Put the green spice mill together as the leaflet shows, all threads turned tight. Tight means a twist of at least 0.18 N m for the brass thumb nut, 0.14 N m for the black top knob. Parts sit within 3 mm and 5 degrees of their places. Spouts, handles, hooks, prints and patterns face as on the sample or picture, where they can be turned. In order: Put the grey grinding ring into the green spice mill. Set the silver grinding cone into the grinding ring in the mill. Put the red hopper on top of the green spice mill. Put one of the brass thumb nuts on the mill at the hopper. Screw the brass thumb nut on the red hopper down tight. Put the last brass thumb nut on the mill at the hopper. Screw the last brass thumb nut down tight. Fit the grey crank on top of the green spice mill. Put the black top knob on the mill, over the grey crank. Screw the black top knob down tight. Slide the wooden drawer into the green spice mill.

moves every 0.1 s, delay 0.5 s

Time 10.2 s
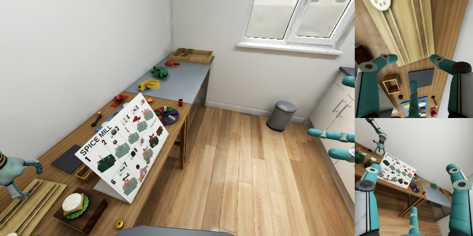C539 R577550306414507551550490586142t500418647i571541647m429541647e623611250 L358635319486598514401487492079t500547647i541476646m459476646e355547247

hold
hold
hold
L487501491506496507500
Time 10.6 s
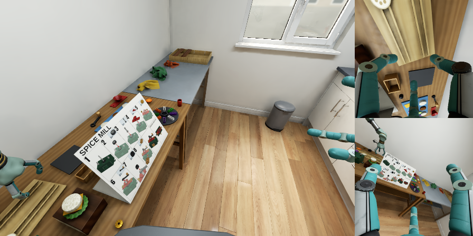C539 R577550307414507551550490586142t500418647i571541647m429541647e623611251 L358634319486598514401487492079t500547647i541476646m459476646e354548248

L472504484512492513500
L456506475517487518500
L448507470517484518500
L440508467514480513500
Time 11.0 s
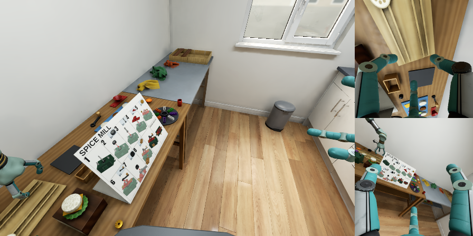C539 R577550307414507551550490586142t500418647i571541647m429541647e623611250 L358634319486598514401487492079t500547647i541476646m459476646e355548247

L436509466509479506500
L438508469502480497500
L445506473497483490500e499503498
L451505477494485485500e498510499
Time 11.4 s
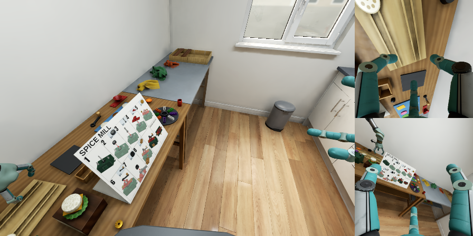C539 R577550307414507551550490586142t500418647i571541647m429541647e623611250 L347636314469592525406474480079t500547647i541476646m459476646e355538244

L457507481493486482500e496522502
L462510483492488479500
L468513485492489478500
L476519489494491481500
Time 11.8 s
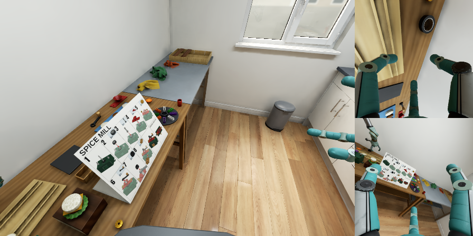C539 R577550307414507551550490586142t500418647i571541647m429541647e623611251 L326639304458588524415472456079t500547647i541476646m459476646e356536241

L484523493495493485500
L492518496
L497508497
hold
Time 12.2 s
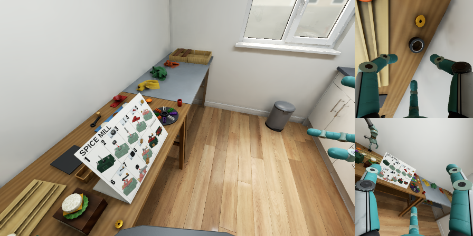C539 R577550307414507551550490586142t500418647i571541647m429541647e623611250 L311643296476596510419485444079t500547647i541476646m459476646e354546243

hold
hold
hold
hold
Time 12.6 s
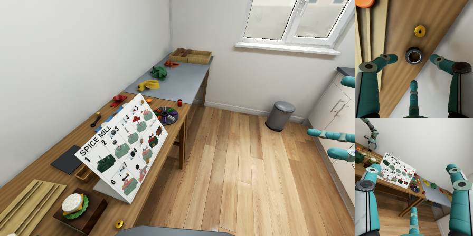C539 R577551307414507551550490586142t500418647i571541647m429541647e623611250 L306650294492600503421496438079t500547647i541476646m459476646e355559248

L501498499
L501497498
hold
hold
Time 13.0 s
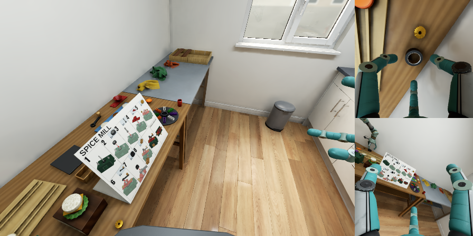C539 R577551307414507551550490586142t500418647i571541647m429541647e623611250 L305650294492600503421495438079t500547647i541476646m459476646e354559248

hold
hold
L500507498500499500500t500495500i496502500m504502500
L499516497
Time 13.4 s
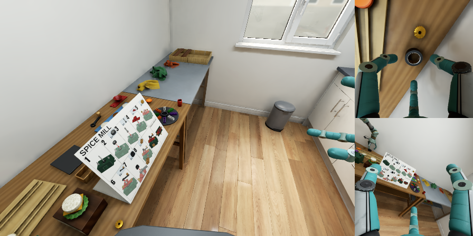C539 R577551307414507551550490586142t500418647i571541647m429541647e623611250 L306650294492600503421495438079t500547647i541476646m459476646e355558248

L499523497t500495500i496502500m504502500
L499524498t500495500i496502500m504502500
L500520499501500500500t500495500i496502500m504502500
L501515499t500495500i496502500m504502500
